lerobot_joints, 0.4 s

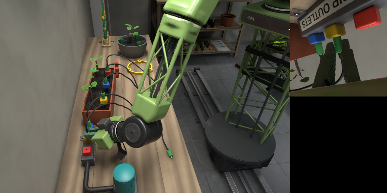R joints -8 75 79 86 -56 -30, 1074 -59 74, 41 -78 -48, 89 46 1, 13. Torso joints 882. Base. Camera 1237 485 646, -48 -63 -61, -80 60 0
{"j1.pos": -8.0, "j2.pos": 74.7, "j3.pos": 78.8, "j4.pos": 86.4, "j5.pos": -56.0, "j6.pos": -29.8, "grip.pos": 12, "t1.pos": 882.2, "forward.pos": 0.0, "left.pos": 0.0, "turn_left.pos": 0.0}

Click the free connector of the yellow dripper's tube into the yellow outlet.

{"j1.pos": -7.9, "j2.pos": 74.5, "j3.pos": 78.9, "j4.pos": 86.8, "j5.pos": -55.2, "j6.pos": -30.1, "grip.pos": 25, "t1.pos": 882.6, "forward.pos": 0.0, "left.pos": 0.0, "turn_left.pos": 0.0}
